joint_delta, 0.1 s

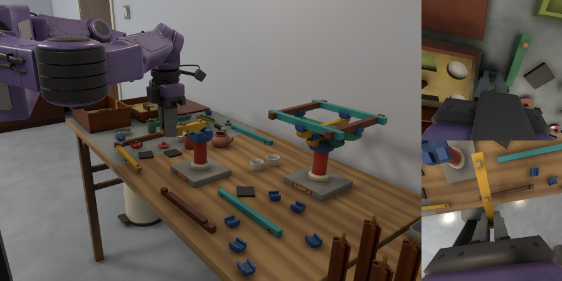R joints 86 58 93 118 -56 -110 -100, 439 -200 1006, 0 0 -100, 28 -96 0, 15. L joints 89 38 33 41 -22 -66 22, 588 495 819, 0 0 -100, 30 -95 0, 15. Torso joints 806. Base. Camera 269 -1027 1304, 30 88 -36, 95 -32 0

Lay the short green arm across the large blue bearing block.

R500502500502500500500493 L566521476561484492525494
